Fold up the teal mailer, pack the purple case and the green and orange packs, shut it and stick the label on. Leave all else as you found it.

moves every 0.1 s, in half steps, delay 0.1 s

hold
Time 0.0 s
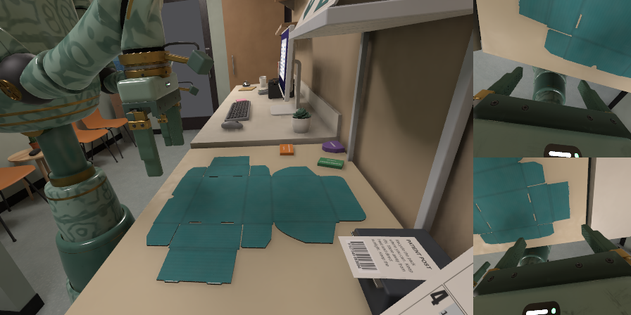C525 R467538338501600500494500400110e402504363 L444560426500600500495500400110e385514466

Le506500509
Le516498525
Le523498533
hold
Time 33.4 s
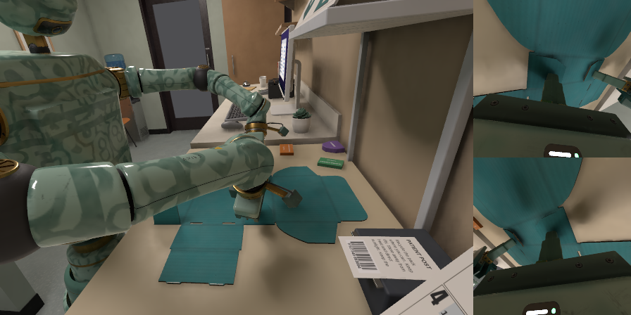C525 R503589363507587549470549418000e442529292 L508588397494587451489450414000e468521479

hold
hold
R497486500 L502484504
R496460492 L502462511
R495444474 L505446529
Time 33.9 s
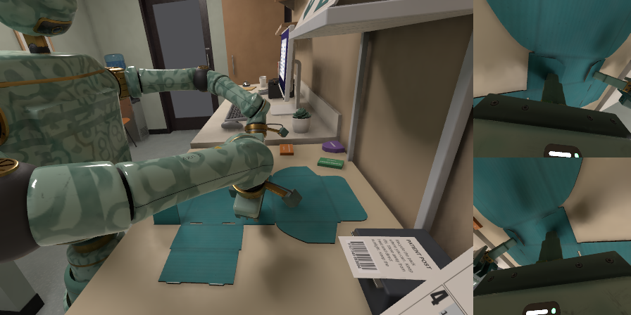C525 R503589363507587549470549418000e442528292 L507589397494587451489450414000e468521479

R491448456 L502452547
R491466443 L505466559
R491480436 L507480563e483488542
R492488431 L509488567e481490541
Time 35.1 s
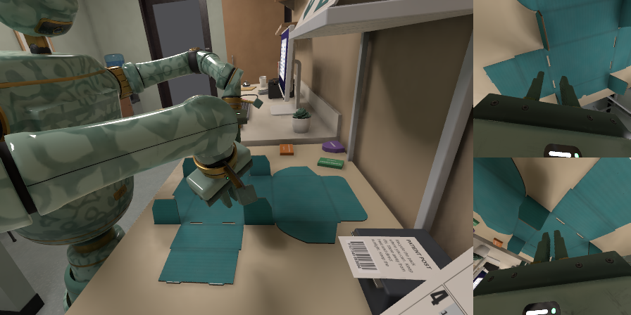C525 R490571350506590544428535440010e431518278 L491571413496596473448475418032e462504490

R503516532498558526500 L431500415513552490512e526476409
R506518532499558527500 L432502411510552490500
R507518530499556527500 L437500412510552490513
R505524529499552524500 L435500410510554490500
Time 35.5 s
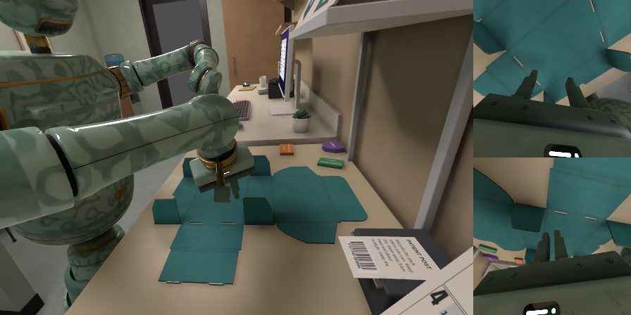C525 R490574357506592540403515480010e436519283 L475571395498599486417491445056e468499472

R503532522498544519500 L437500412510552490512
R501548516499528512500e511518516 L437500412510552490500
R500558507498514506500 L437500412510552490513
R499542502 L438502413510550490500
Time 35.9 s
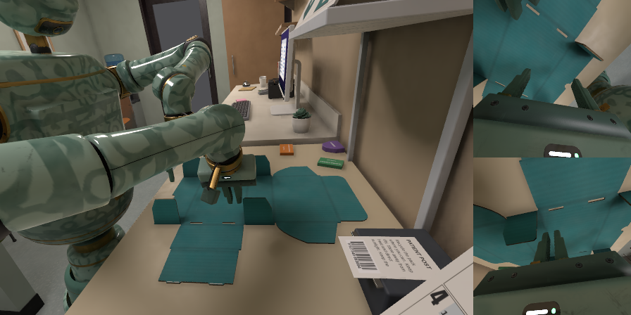C525 R491581362505593537401501510010e440522288 L462571376501600494402500480081e469498449

L442500421508546489500
R497500500501500498500 L462500448505530494500
R499498502
L498500499498502499500
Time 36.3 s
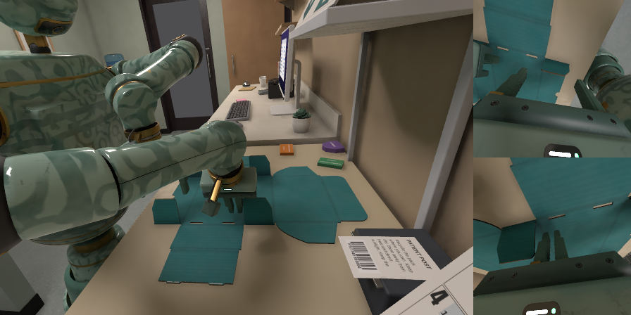C525 R491586362505593537401500512010e440525289 L451571360507600500401507512094e464498429

hold
hold
hold
hold
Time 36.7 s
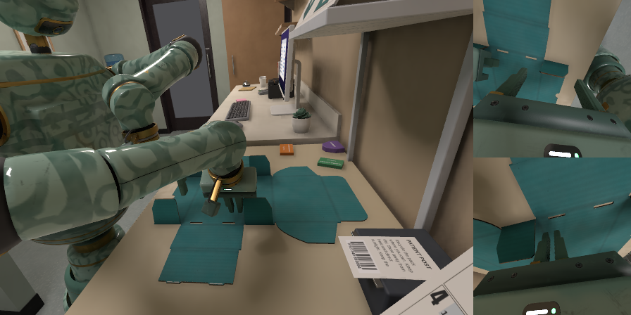C525 R491586362505593537401500513010e440525289 L451571360508600499401508513094e464498428

R500510500 L500530497499498502500
R501520498500498500500 L501556496499498502492
R500528497 L505556496
R498524499 L510532497500498500490
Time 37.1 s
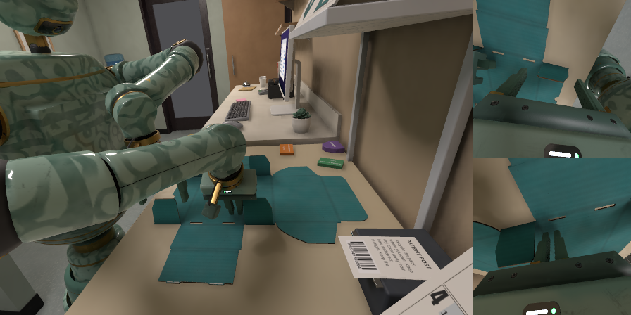C525 R491588362505593537401500512010e440526289 L451577360507600499401507512089e464502427

R497518500 L514504498
R494518501 L517482498500500500492
L525468497
L532466497498500499490
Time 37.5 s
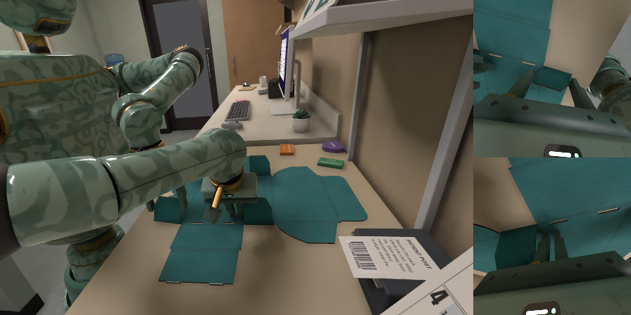C525 R491590362506593537401501512010e440527289 L452579359506600499401506512072e465505427

R494518501499500504500 L540470497500498497500
L544478498501498496518
L510500500
L470530507499500494540
